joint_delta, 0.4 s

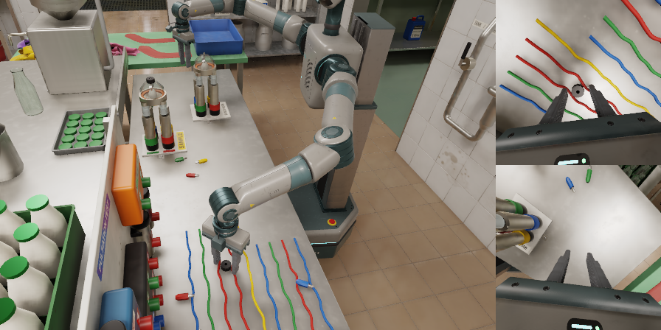R joints 105 45 -102 82 -79 90 -2, 683 -346 178, 0 0 -100, 62 -78 0, 41. L joints 95 76 -112 60 100 -76 38, 514 776 17, 0 0 -100, -82 57 0, 54. Torso joints 599. Base. Camera 531 1359 888, -9 -77 -64, -100 9 4

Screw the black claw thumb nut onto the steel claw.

L501500501504499499504500 B500500500
